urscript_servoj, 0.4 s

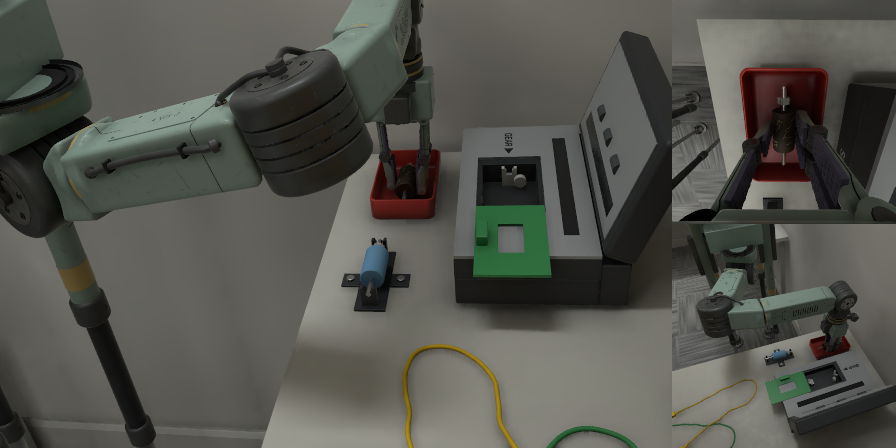R joints 25 106 -86 116 -73 87 0, 584 244 29, 0 0 -100, 100 0 0, 28. Torso joints 522. Camera 710 -659 544, -21 82 -54, 98 17 -12
servoj([0.4417, 1.8567, -1.4947, 2.0161, -1.2796, 1.5176, 0.0051])
rq_move(195)
set_torso([0.522])

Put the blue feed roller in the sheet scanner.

servoj([0.4411, 1.8563, -1.4950, 2.0167, -1.2798, 1.5170, 0.0060])
rq_move(176)
